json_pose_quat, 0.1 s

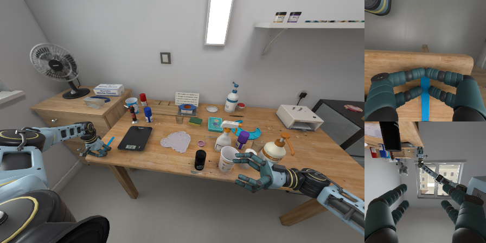R 422 -63 217, -17 98 0, -98 -17 0, 66, tips 19 -41 131, 19 41 131, -19 41 131, -19 -42 131. L 352 661 -8, 0 0 -100, -29 96 0, 0, tips 18 6 108, 19 -8 108, -19 -13 108, -19 13 108. Base. Head 23 39. Camera 131 34 619, 71 30 -63, 39 -92 0
{"right": {"position": [0.422, -0.063, 0.217], "rotation": [0.453, -0.541, 0.455, 0.542], "gripper": 0.066, "thumb": [0.019, -0.041, 0.131], "index": [0.019, 0.041, 0.131], "middle": [-0.019, 0.041, 0.131], "ring": [-0.019, -0.042, 0.131]}, "left": {"position": [0.352, 0.661, -0.008], "rotation": [0.001, -0.145, 0.989, 0.001], "gripper": 0.000, "thumb": [0.018, 0.006, 0.108], "index": [0.019, -0.008, 0.108], "middle": [-0.019, -0.013, 0.108], "ring": [-0.019, 0.013, 0.108]}, "base": [0.000, 0.000, 0.000], "head": [0.400, 0.681]}

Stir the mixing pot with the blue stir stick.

{"right": {"thumb": [0.019, -0.042, 0.131], "ring": [-0.019, -0.041, 0.131]}, "left": {"position": [0.352, 0.661, -0.009], "rotation": [0.000, -0.144, 0.990, 0.000], "thumb": [0.018, 0.005, 0.108], "index": [0.019, -0.005, 0.107], "middle": [-0.019, -0.010, 0.107], "ring": [-0.019, 0.009, 0.107]}, "head": [0.399, 0.681]}
